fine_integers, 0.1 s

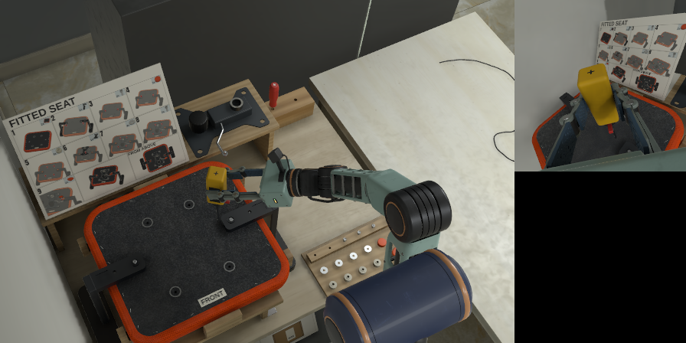R 517 165 454, 58 72 -37, 77 -63 -1, 41. Base. Camera -265 526 1865, 46 -27 -84, -47 -88 3
51665,16524,45358,-20452,-9592,-13765,4114,0,0,0

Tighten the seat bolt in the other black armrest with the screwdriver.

51747,21384,46459,-20158,-9883,-13651,2752,0,6,2
